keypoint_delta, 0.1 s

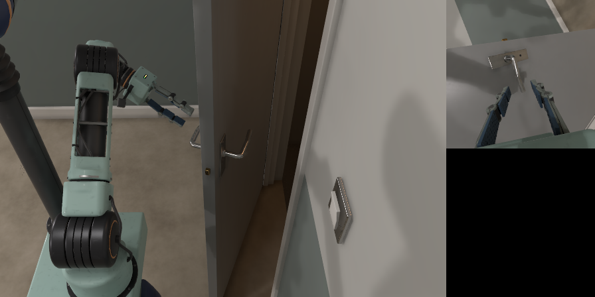R -124 842 946, 82 50 -28, -48 86 16, 54. Camera 1896, 0 72 69, 100 0 0

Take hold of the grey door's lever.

R504502499500500500500500500
